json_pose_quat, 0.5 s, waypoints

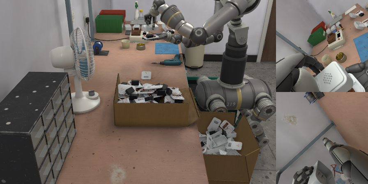R 602 -32 983, 52 20 83, 82 18 -55, 25, tips 47 87 62, 22 121 81, 3 129 85, -15 122 82, -33 103 72. L 614 -9 1002, 6 -11 -99, -37 92 -12, 48, tips 12 -8 105, 20 -68 105, 6 -68 105, -8 -36 47, -18 -34 43. Camera 791 1845 1533, -4 -88 -48, -100 5 -1
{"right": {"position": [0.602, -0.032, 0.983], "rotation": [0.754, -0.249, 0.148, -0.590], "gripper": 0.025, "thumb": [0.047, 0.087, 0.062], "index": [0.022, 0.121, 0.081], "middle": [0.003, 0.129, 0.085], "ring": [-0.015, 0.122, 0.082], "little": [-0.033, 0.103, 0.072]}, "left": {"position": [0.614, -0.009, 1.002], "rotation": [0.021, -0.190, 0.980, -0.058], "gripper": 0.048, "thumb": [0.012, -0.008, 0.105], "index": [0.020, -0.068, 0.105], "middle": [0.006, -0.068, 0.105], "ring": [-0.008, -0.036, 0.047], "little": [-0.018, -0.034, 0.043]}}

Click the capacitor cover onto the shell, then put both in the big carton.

{"right": {"position": [0.602, -0.031, 0.983], "thumb": [0.047, 0.088, 0.063], "index": [0.022, 0.122, 0.081], "middle": [0.003, 0.128, 0.086], "ring": [-0.014, 0.122, 0.082]}, "left": {"position": [0.611, -0.008, 0.990], "rotation": [0.031, -0.201, 0.978, -0.050], "gripper": 0.033, "thumb": [0.014, -0.033, 0.101], "index": [0.019, -0.057, 0.104], "middle": [0.005, -0.055, 0.102], "ring": [-0.008, -0.035, 0.048], "little": [-0.018, -0.035, 0.043]}}
